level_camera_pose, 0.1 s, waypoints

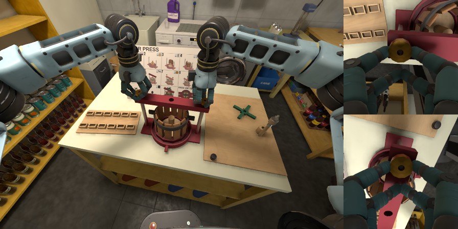R 105 344 357, 1 100 -3, 4 -3 -100, 23, tips 19 -19 130, 19 21 131, -19 4 125, -19 -5 125. L -130 344 387, 0 100 0, 99 0 -14, 23, tips 18 19 130, 19 -21 131, -19 -4 125, -19 5 126. Base. Head -4 50. Camera 1422, 0 76 64, 100 0 0
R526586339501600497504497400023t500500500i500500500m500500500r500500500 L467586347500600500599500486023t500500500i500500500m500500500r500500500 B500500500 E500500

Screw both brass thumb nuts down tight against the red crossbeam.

R529586344499600497412498452009t500529485i500455471m500475481r500525481 L463586350500600500531500405009t500470484i500544471m500525481r500473481 E499500
